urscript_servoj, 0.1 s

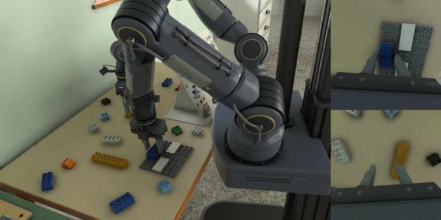R joints -2 47 10 92 -36 51 36, 510 -135 85, 0 0 -100, -3 -100 0, 48. L joints -2 46 15 118 -42 28 -54, 372 61 38, -5 -19 -98, -96 28 0, 41. Torso joints 475. Base. Camera 141 846 639, 20 -85 -49, -98 -18 -7
servoj([-0.0431, 0.8208, 0.1692, 1.6036, -0.6286, 0.8872, 0.6356]) # right
rq_move(145) # right
servoj([-0.0331, 0.8095, 0.2577, 2.0545, -0.7352, 0.4962, -0.9364]) # left
rq_move(159) # left
set_torso([0.475])
set_base([0.000, 0.000, 0.0000])

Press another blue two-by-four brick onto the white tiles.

servoj([-0.0866, 0.8943, 0.1499, 1.4450, -0.5782, 0.9613, 0.7230]) # right
servoj([0.0560, 0.7275, 0.3099, 2.0573, -0.7194, 0.5958, -1.0737]) # left
set_base([0.000, 0.000, -0.0003])
